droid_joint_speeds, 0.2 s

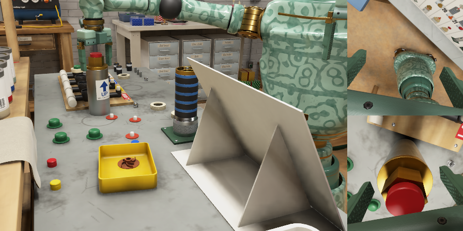R joints 121 56 -112 45 -116 114 -142, 564 -575 176, -1 -1 -100, -100 -4 1, 98. L joints 133 39 -97 88 159 -129 96, 526 220 305, 0 0 -100, 0 -100 0, 110. Torso joints 234. Base. Camera 1263 372 430, -71 -61 -36, -65 76 1

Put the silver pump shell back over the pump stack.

[-0.13, 0.05, 0.06, 0.07, 0.05, -0.15, 0.11, 0.11, 0.00, 0.00, 0.00, 0.00, 0.00, 0.00, 0.00, 0.00, 0.000, 0.000, 0.000, 0.00]
